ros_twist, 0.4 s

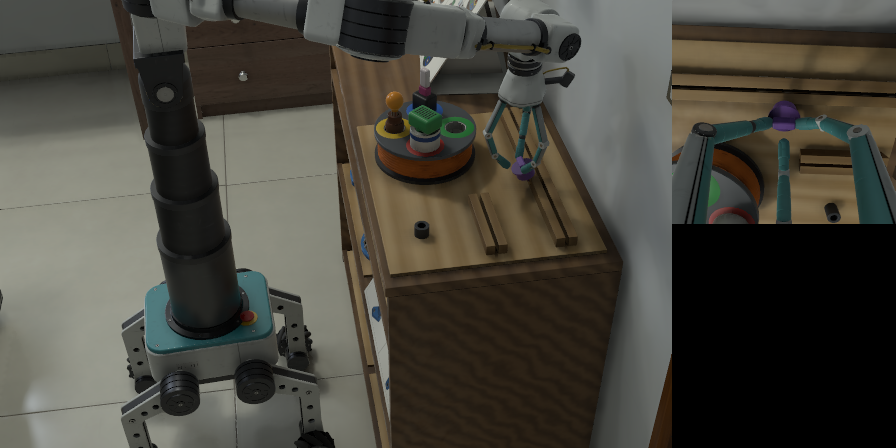R 631 -264 69, 0 1 -100, -51 -86 0, 28, tips 0 -23 200, 18 12 199, -14 8 198. Base. Camera 113 -1674 1174, 9 76 -64, 99 -16 -5

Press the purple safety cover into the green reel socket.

twist: {linear: {x: -0.027, y: 0.015, z: 0.064}, angular: {x: -0.03, y: 0.07, z: 0.12}}
gripper: {position: 0.010}
thumb: {thumb_x: 0.000, thumb_y: 0.010, thumb_z: -0.005}
index: {index_x: -0.009, index_y: -0.008, index_z: -0.003}
middle: {middle_x: 0.012, middle_y: -0.006, middle_z: -0.005}
cmd_vel: {linear: {x: 0.000, y: 0.000}, angular: {z: 0.000}}
